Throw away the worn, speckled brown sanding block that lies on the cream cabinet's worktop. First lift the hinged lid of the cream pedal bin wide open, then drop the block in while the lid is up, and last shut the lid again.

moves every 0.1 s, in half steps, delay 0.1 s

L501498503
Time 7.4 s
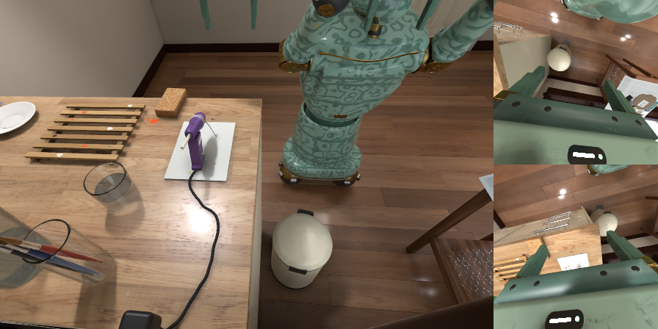C551 R488570421501600499600499491110e550552417 L586568402499600500600501491110e647551409

R492500495501500503500
R477500485502498508500
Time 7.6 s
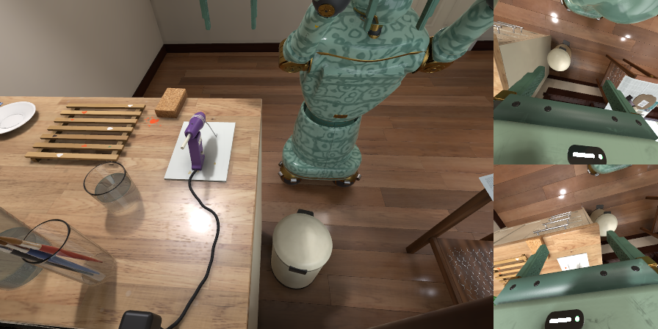C551 R488570421500600499600500491110e550552417 L586568402499600500600501491110e647551409

R457500470505496515500 L500500500
R443502456505494522500
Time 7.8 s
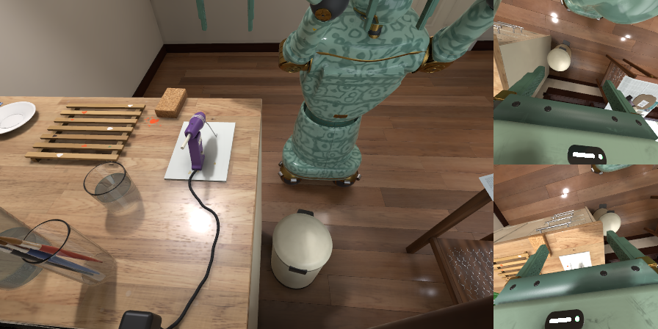C551 R484570419497600500600503492110e548554415 L586568402499600500600501491110e647551409

R441502445504492527500
R448500440503492528500
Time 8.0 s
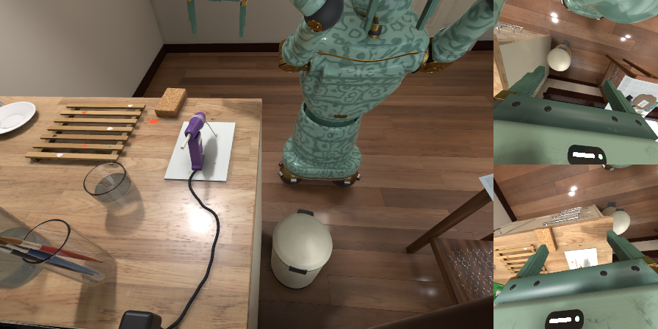C551 R478571413488599502599512494110e544558410 L586568402499600500600501491110e647551409

R459500438505490529500
R468500436504490531500e490556457
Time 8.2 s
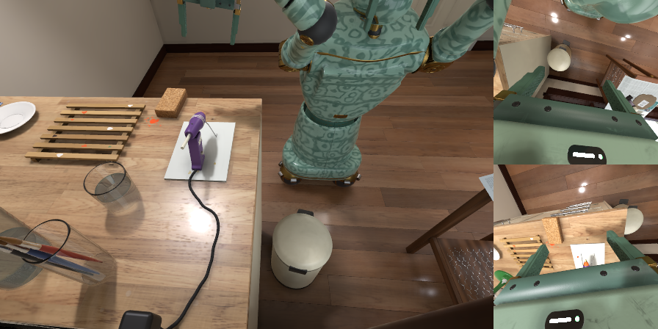C551 R473571407478597503597522497110e540563405 L586568402499600500600501491110e647551409

R474500430503488533500e501556462
R483498427503486533500e502560463
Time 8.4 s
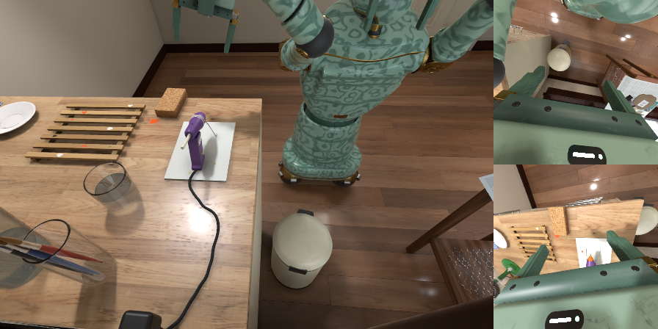C551 R469571399466594504594534502110e539569400 L586568402499600500600501491110e647551409

R494500425500484533500
R504502421500484533500
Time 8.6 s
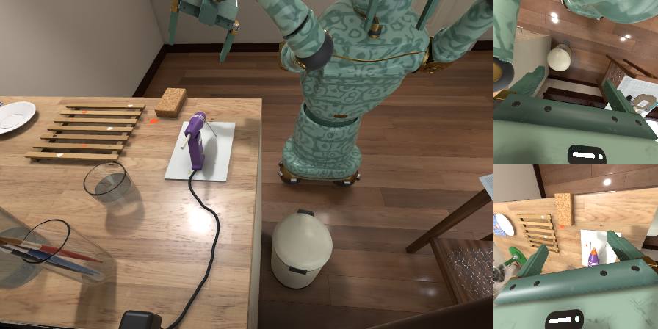C551 R468570391455589503589545507110e539575396 L586568402499600500600501491110e647551409

R512502419498482532500
R520502418496480531500
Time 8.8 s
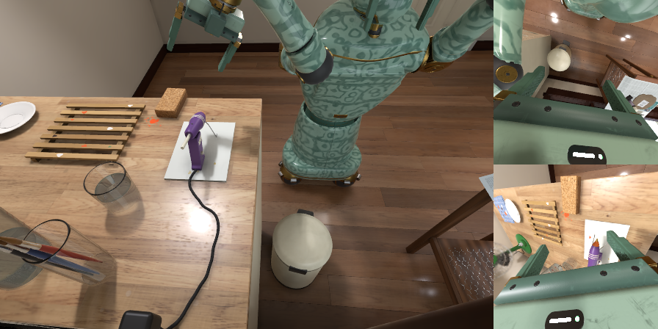C551 R469571383444583500582556512110e540583393 L586568402499600500600501491110e647551408

R529506419496478528500
R538510415494476527500
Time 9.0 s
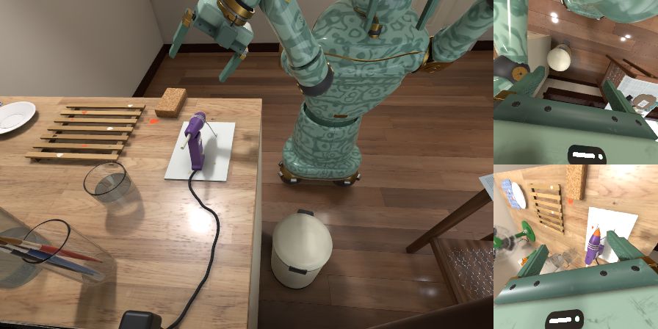C551 R471571374435576494574565517110e541590390 L586568402499600500600501491110e647551408

R545514417494472524500
R551518418493470522500
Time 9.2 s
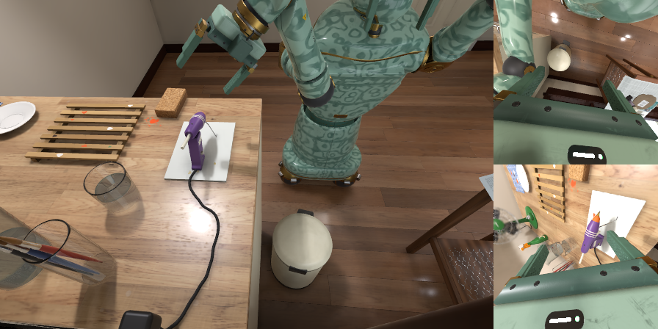C551 R476572364429569486565572522110e542598388 L586568402499600500600501491110e647551409

R557522420491470518500
R562530423491468513500e505570496
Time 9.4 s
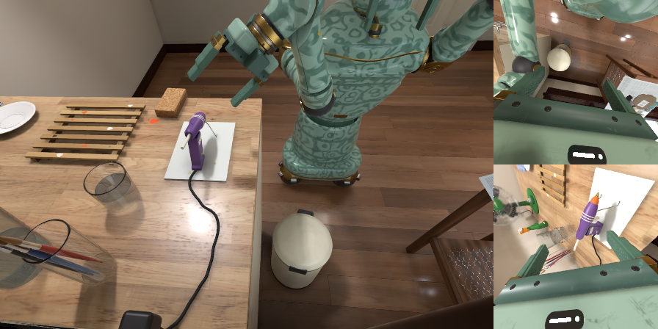C551 R481574355425562476556578527110e544605387 L586568402499600500600501491110e647551409

R565538430491466511500e506570499
R567544437493466507500
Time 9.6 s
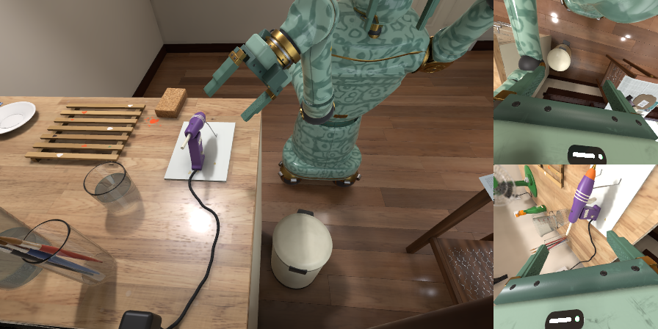C551 R488578347426558466549582531110e545612386 L586568402499600500600501491110e647551409

R570552443494464506500
R572562451493464503500
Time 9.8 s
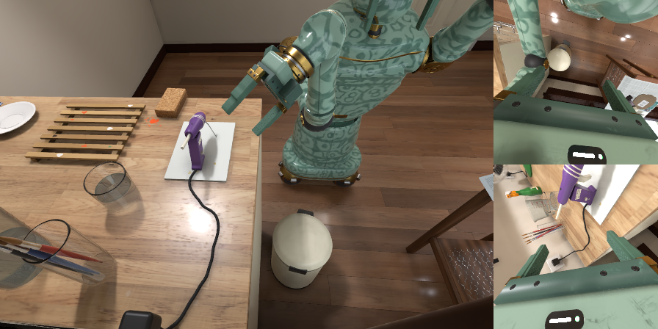C551 R496583340429554455542584535110e547619387 L586568402499600500600501491110e647551409

R567570463496468499500
R566576471498468499500
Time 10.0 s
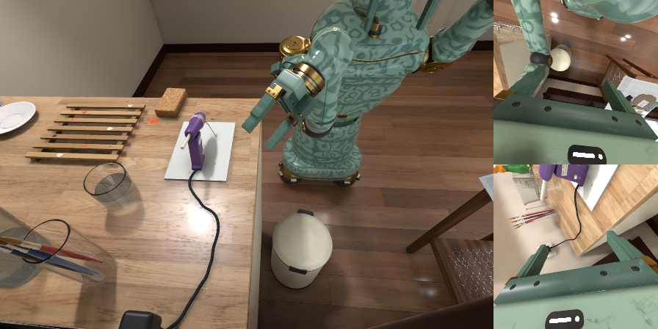C551 R504590335435552445536585538110e549628388 L586568402499600500600501491110e647551409

R560580484499472497500e510578525
R559588493502474497500e502580530
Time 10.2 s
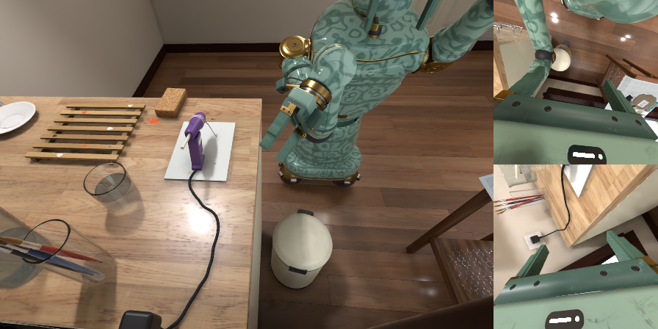C551 R511599332442552438531585542110e551636390 L586568402499600500600501491110e647551409

R556592503505478496500e505580537
R551594509505480496500e491582539
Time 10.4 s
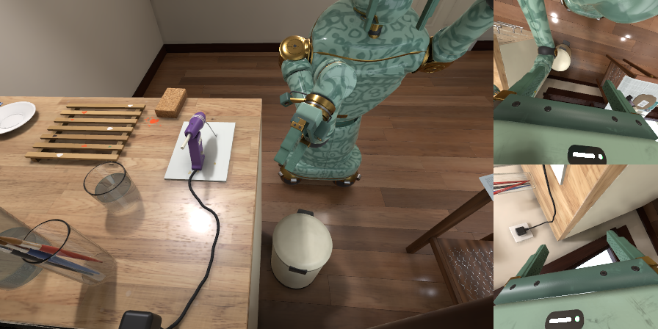C551 R517608332448553433528585545110e551645393 L586568402499600500600501491110e647551409

R547596516505482496500e481582545
R542598523507486497500e487578553
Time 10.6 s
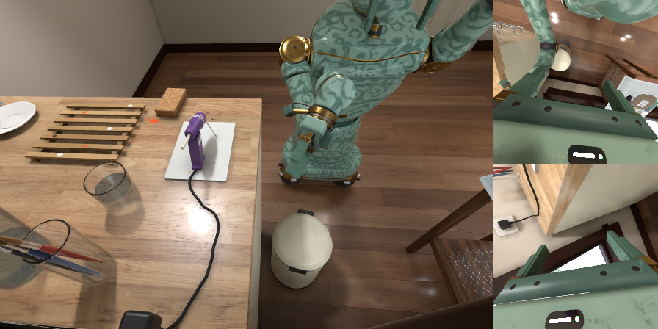C551 R523619333453554430525584548110e551654398 L586568402499600500600501491110e647551409

R539596528507490497500e498572558
R538596534507490497500
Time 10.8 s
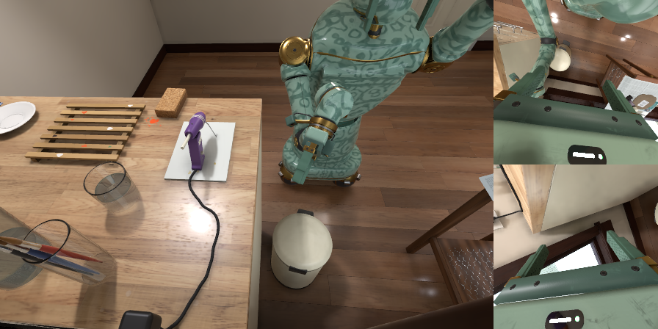C551 R527629335457556429523583551110e549662403 L586568402499600500600501491110e647551409

R534596536507492497500
R534596539508494498500
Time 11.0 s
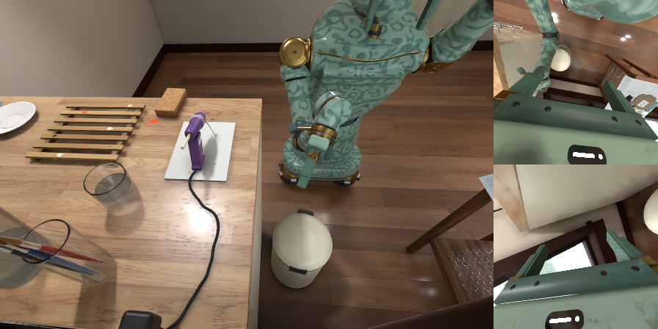C551 R531640339460558429522581554110e549670410 L586568402499600500600501491110e647551409

R533594541507494500500
R532594542507496500500e487550579
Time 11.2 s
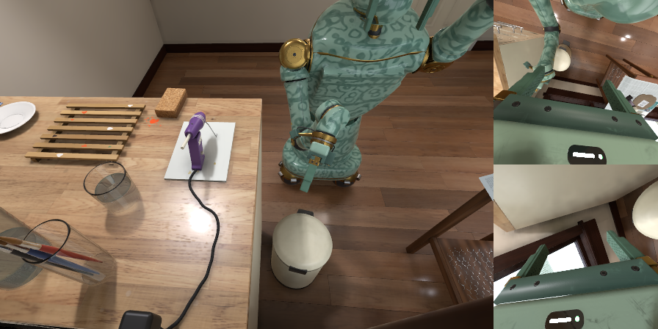C551 R535650343462560430521580556110e549677418 L586568402499600500600501491110e647551409

R531594544507498500500e485544578
R532594547509498501500e487538579
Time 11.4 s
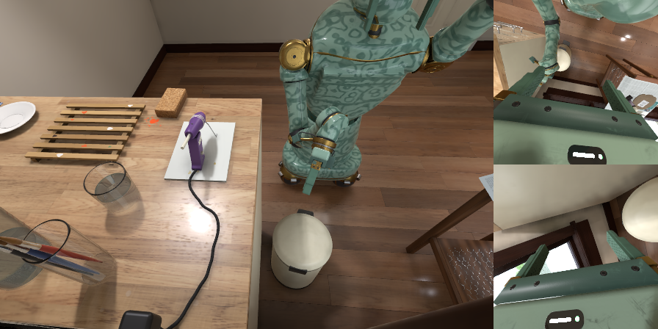C551 R538660348463561430520579559110e548682427 L586568402499600500600501491110e647551409

R532592547509498501500
R532592550507498500500e502526585
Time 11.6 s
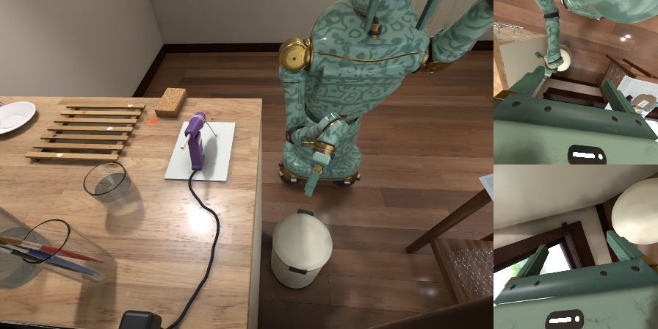C551 R542670352463563432519577561110e546687436 L586568402499600500600501491110e647551409

R531592551507500500500
R532590550507500500500
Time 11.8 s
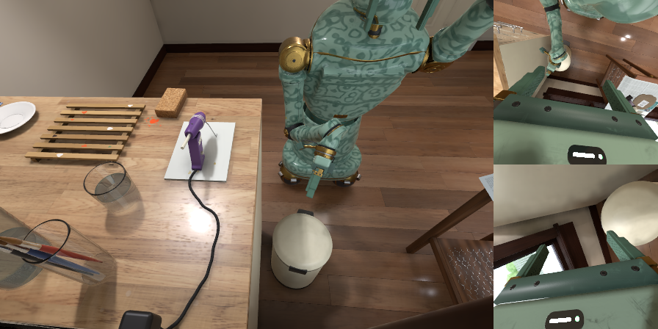C551 R545680358463565433519575563110e546690445 L586568402499600500600501491110e647551409

R534590551509500501500
R533590552509500501500
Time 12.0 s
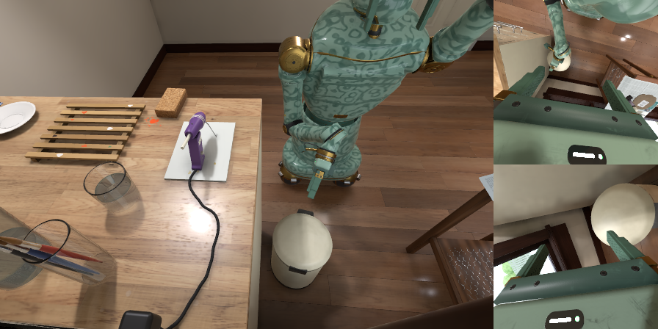C551 R549690363463567435519574565110e545692454 L586568402499600500600501491110e647551409

R533588555507502500500
R533588555507502500500e488500555
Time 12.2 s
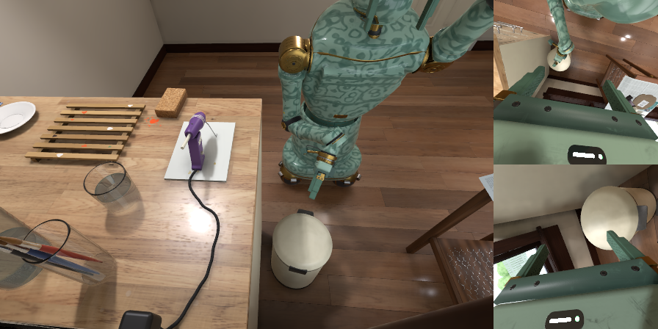C551 R552700368462568437519572567110e544692461 L586568402499600500600501491110e647551409

R534588553508502503500e489498546
R534588553508502503500e495498540
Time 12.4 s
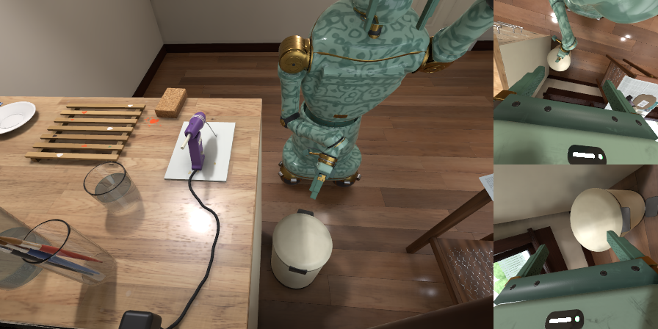C551 R556710374462570440519570569110e543692467 L586568402499600500600501491110e647551409

R536584554508502503500e502498534
R534582553509502501500
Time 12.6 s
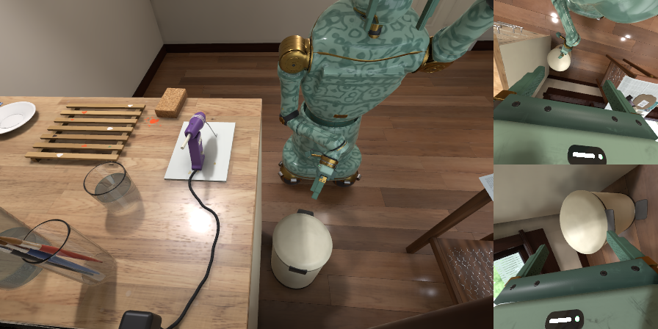C551 R559719380460571442519568570110e543692471 L586568402499600500600501491110e647551409

R529566543506502502500
R521548533504502501500
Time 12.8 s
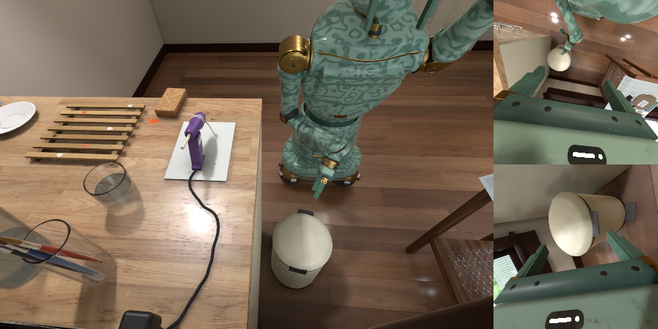C551 R563728385459572444519567572110e543692474 L586568402499600500600501491110e647551409

R513528520
R505510508
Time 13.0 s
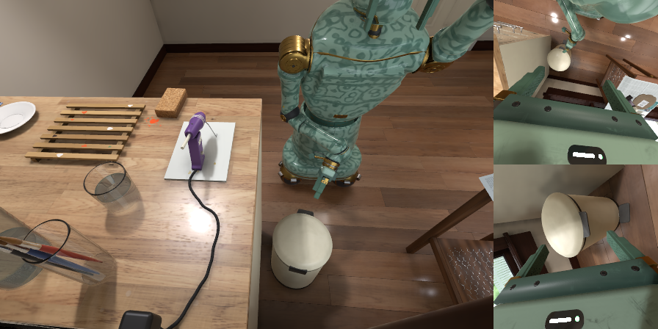C551 R565732388458573445520566573110e544691476 L586568402499600500600501491110e647551409

hold
hold
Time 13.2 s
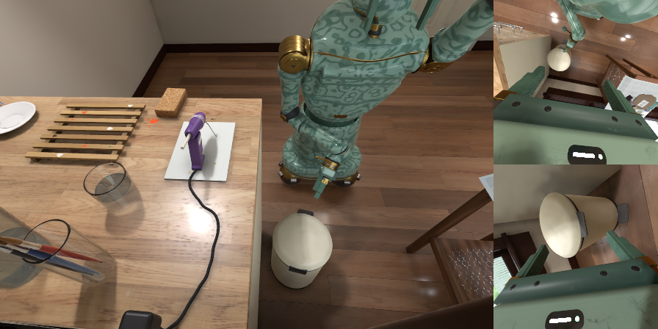C551 R565733388459573446520566573110e544691476 L586568402499600500600501491110e647551409

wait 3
R500498500
hold
hold
R492510490497500501500
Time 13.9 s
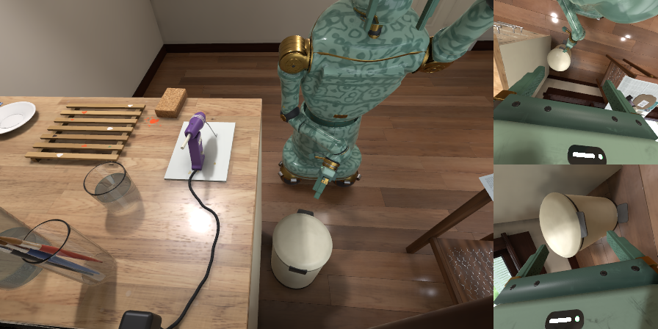C551 R565733388459573446520566573110e544691476 L586568402499600500600501491110e647551409

R484526477493500503500
R472548463488500504500
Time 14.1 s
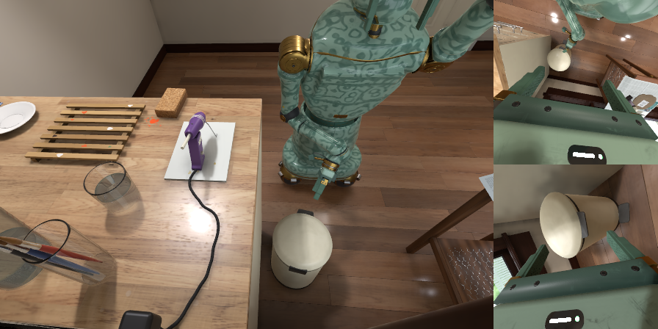C551 R564734387458572445519567572110e544692476 L586568402499600500600501491110e647551409

R466558454486500503500
R464558448489500502500
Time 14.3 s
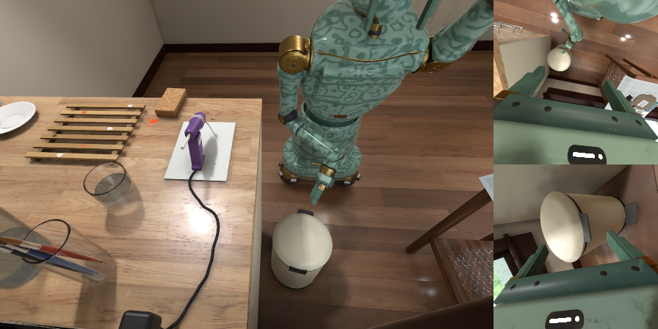C551 R561740382457568441518571568110e541692472 L586568402499600500600501491110e647551409

R467550448492500502500
R476536453e487500454
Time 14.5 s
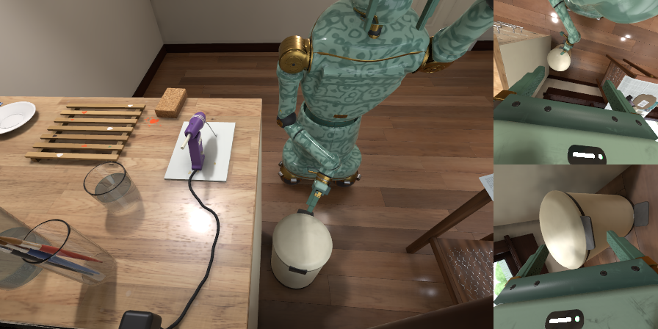C551 R557746376456566439518573566110e539692467 L586568402499600500600501491110e647551409

R481520459
R488498471
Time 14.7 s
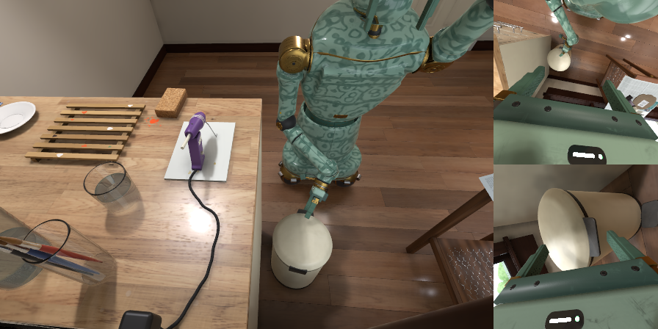C551 R555750371456565438518574565110e538693462 L586568402499600500600501491110e647551409

R494478480
R497458486
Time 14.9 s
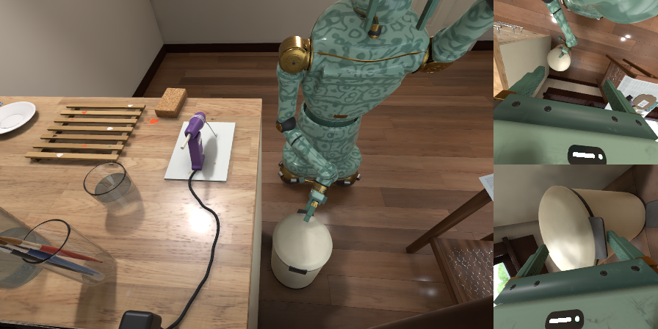C551 R554749368456565438518574565110e538692459 L586568402499600500600501491110e647551409

R498444489
R495432485503500499500e492500497
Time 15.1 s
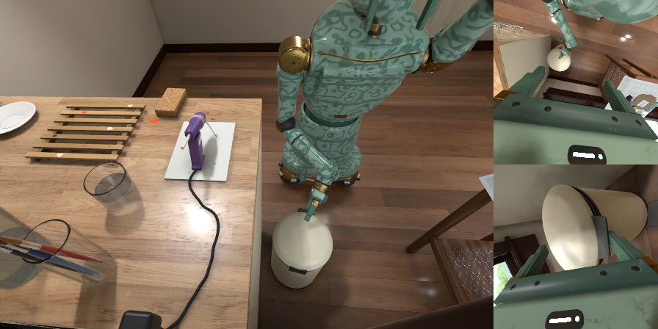C551 R553744368456566438518573566110e537692460 L586568402499600500600501491110e647551409

R494426480511500498500e496498483
R492416468518500495500e505496467
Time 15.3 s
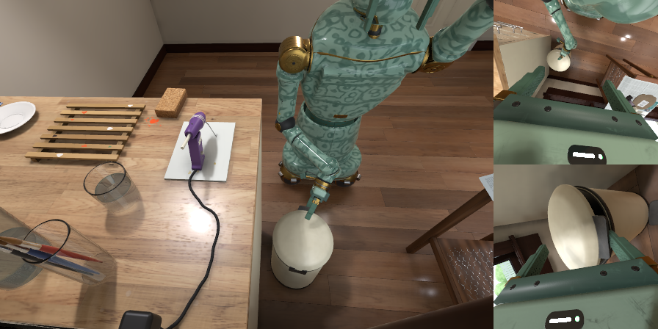C551 R553737366457567440518572567110e537692460 L586568402499600500600501491110e647551409

R490412460520500494488e512494448
R487414451522500493500e514490430
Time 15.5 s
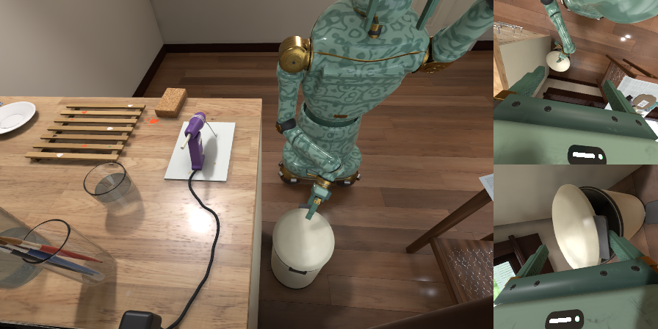C551 R552728363458573446520566573110e537692457 L586568402499600500600501491110e647551409

R485420445523500494474e515482414
R483424439523500494500e511472402
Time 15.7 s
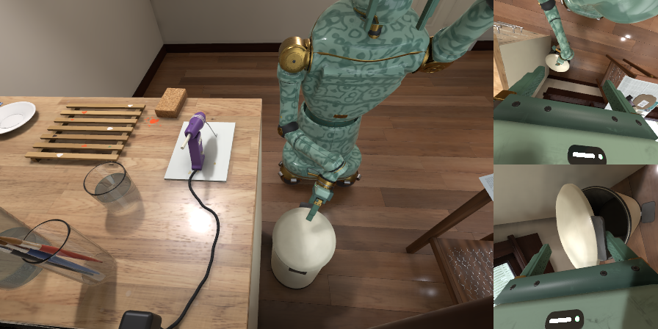C551 R551720358460578452521559578086e539691450 L586568402499600500600501491110e647551409

R483428431520500494486e508462396
R481432426514500497500e504458402
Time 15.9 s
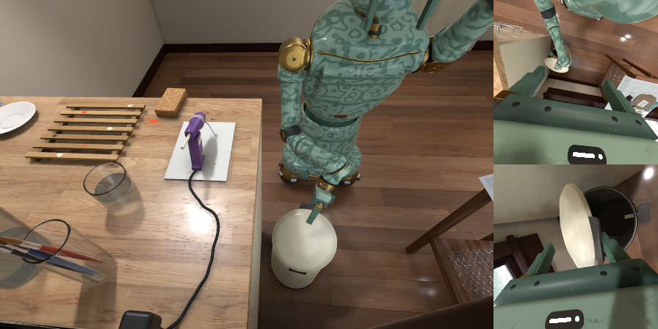C551 R549712351462583459522551583072e540688439 L586568402499600500600501491110e647551409

R479434422507500497486e502456413
R477442421e502454423
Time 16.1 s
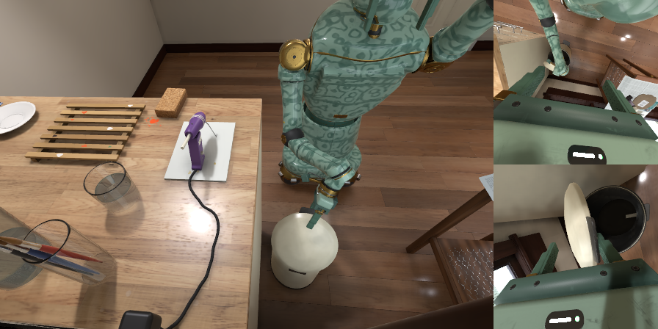C551 R547705343463585463523547585058e541684429 L586568402499600500600501491110e647551409

R477450418500500500486e503450430
R478462416e508448433
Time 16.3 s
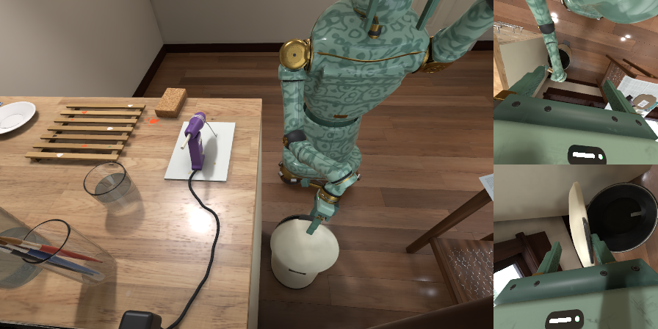C551 R544699334463586464523546586044e541679420 L586568402499600500600501491110e647551409

R477472418497500501497e509446439
R480480428
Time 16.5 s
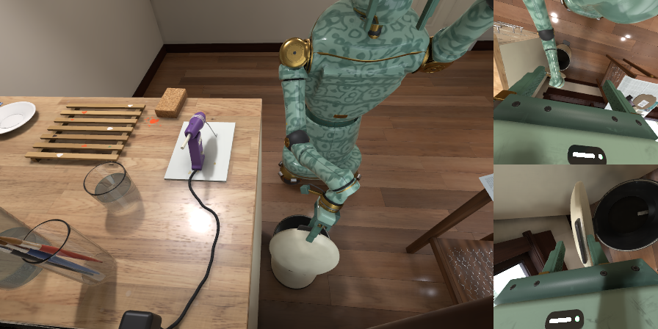C551 R542696325463586464523546586040e542673413 L586568402499600500600501491110e647551409

R482486436
R485494450
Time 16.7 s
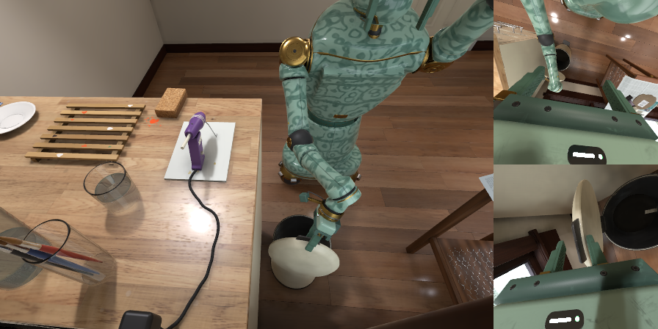C551 R540694317463585464523546585040e543667407 L586568402499600500600501491110e647551409

R488496459
R492498468
